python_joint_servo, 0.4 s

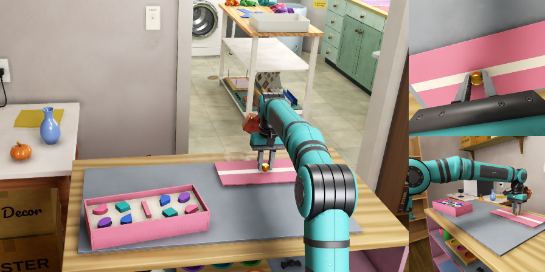R joints -3 23 74 0 82 -5, 889 37 37, 0 0 -100, -13 99 0, 25. Base. Camera -559 338 852, 90 -5 -44, -4 -100 4
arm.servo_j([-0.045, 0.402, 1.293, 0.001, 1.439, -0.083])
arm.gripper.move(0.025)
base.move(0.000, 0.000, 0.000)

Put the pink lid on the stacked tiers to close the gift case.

arm.servo_j([-0.056, 0.388, 1.220, 0.001, 1.527, -0.080])
arm.gripper.move(0.014)
